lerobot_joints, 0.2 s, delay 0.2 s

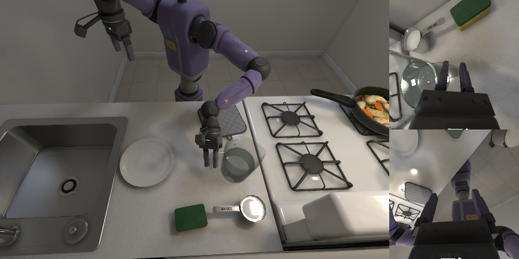R joints 133 0 -104 62 -49 97 -120, 354 45 294, 0 0 -100, 0 -100 0, 68. L joints 28 86 -41 103 31 -58 50, 377 466 78, 53 54 -65, 35 -84 -41, 21. Torso joints 408. Camera 606 588 623, -44 -38 -81, -68 74 2
{"right_j1.pos": 133.4, "right_j2.pos": -0.2, "right_j3.pos": -104.3, "right_j4.pos": 62.0, "right_j5.pos": -48.7, "right_j6.pos": 97.5, "right_j7.pos": -120.2, "right_grip.pos": 100, "left_j1.pos": 28.3, "left_j2.pos": 86.4, "left_j3.pos": -41.2, "left_j4.pos": 102.8, "left_j5.pos": 31.4, "left_j6.pos": -58.3, "left_j7.pos": 50.2, "left_grip.pos": 31, "t1.pos": 408.0}

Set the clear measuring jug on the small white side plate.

{"right_j1.pos": 133.6, "right_j2.pos": 0.3, "right_j3.pos": -104.2, "right_j4.pos": 62.7, "right_j5.pos": -48.6, "right_j6.pos": 97.4, "right_j7.pos": -119.9, "right_grip.pos": 100, "left_j1.pos": 29.3, "left_j2.pos": 88.1, "left_j3.pos": -40.2, "left_j4.pos": 104.9, "left_j5.pos": 33.3, "left_j6.pos": -60.3, "left_j7.pos": 49.0, "left_grip.pos": 22, "t1.pos": 408.1}
